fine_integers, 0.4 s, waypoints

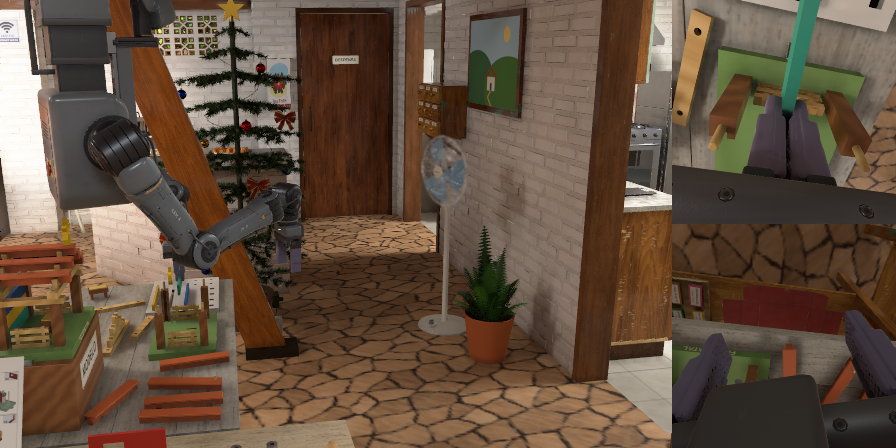R 534 -4 1080, 0 0 -100, 0 -100 0, 94. L 302 384 961, 1 0 -100, 95 -30 1, 7. Base. Camera -221 -1785 1692, 44 86 -25, 89 -46 -1
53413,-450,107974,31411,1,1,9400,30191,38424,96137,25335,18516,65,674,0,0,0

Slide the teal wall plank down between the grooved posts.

53407,-447,107972,31413,1,4,9400,21002,26281,100000,25340,18505,-6,10,15,10,0
